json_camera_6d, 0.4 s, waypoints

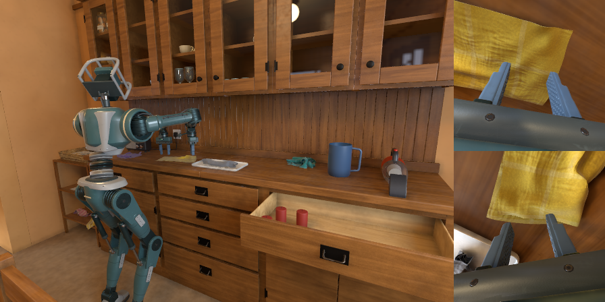R -249 13 1789, 2 98 20, -29 -18 94, 44. L -462 14 1850, 4 98 20, -97 -2 25, 50. Base. Camera 599, -3 -98 -20
{"right": {"position": [-0.249, 0.013, 1.789], "rotation": [-0.955, 0.080, -0.284, -0.294, -0.182, 0.938], "gripper": 0.044}, "left": {"position": [-0.462, 0.014, 1.850], "rotation": [-0.249, 0.200, -0.947, -0.968, -0.016, 0.251], "gripper": 0.050}, "base": [0.000, 0.000, 0.000]}

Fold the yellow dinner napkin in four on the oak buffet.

{"right": {"position": [-0.249, 0.012, 1.799], "rotation": [-1.000, 0.026, -0.009, -0.014, -0.199, 0.980], "gripper": 0.032}, "left": {"position": [-0.458, 0.013, 1.858], "rotation": [-0.252, 0.200, -0.947, -0.967, -0.016, 0.254], "gripper": 0.050}, "base": [0.000, 0.000, 0.000]}
